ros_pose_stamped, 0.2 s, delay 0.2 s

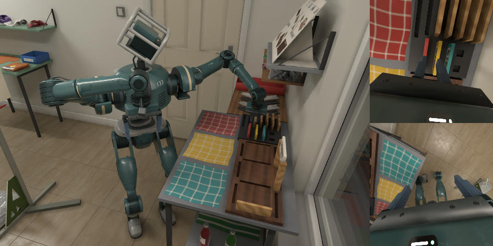R 403 -105 1101, 0 0 -100, 0 -100 0, 110. L 201 611 881, -25 23 -94, 69 73 0, 25. Base. Camera 1184 -295 1629, -77 36 -52, 41 91 2
right_pose: {position: {x: 0.4028, y: -0.1054, z: 1.1013}, orientation: {x: -1.000, y: 0.000, z: 0.000, w: 0.000}}
right_gripper: {position: 0.1100}
left_pose: {position: {x: 0.2009, y: 0.6113, z: 0.8809}, orientation: {x: -0.365, y: -0.915, z: -0.064, w: 0.160}}
left_gripper: {position: 0.0252}
base: {forward: 0.0000, left: 0.0000, turn_left: 0.000}

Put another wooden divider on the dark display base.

right_pose: {position: {x: 0.4028, y: -0.1053, z: 1.1011}, orientation: {x: -1.000, y: 0.000, z: 0.000, w: 0.000}}
left_pose: {position: {x: 0.1417, y: 0.6739, z: 0.8610}, orientation: {x: -0.340, y: -0.924, z: -0.064, w: 0.160}}
